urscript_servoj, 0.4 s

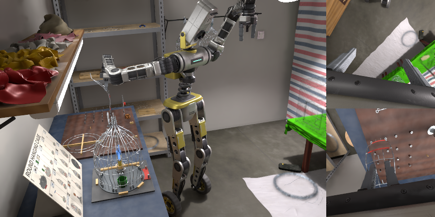R joints 106 116 65 91 -74 -100 -84, -376 -408 202, -8 -14 -99, 87 -49 0, 21. L joints 158 20 -127 75 -30 105 -139, 378 136 531, 0 0 -100, 0 100 0, 110. Torso joints 484. Base. Camera 1285 -1311 791, -70 60 -38, 67 74 -6
servoj([1.8433, 2.0293, 1.1350, 1.5890, -1.2879, -1.7464, -1.4669]) # right
rq_move(206) # right
servoj([2.7622, 0.3501, -2.2092, 1.3066, -0.5290, 1.8353, -2.4187]) # left
rq_move(0) # left
set_torso([0.484])
set_base([0.000, 0.000, 0.0000])

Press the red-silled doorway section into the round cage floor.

servoj([1.8239, 1.8519, 1.0880, 1.7816, -1.3839, -1.8087, -1.4897]) # right
rq_move(255) # right
servoj([2.7610, 0.3490, -2.2093, 1.3050, -0.5292, 1.8353, -2.4193]) # left
set_base([0.000, 0.000, -0.0002])
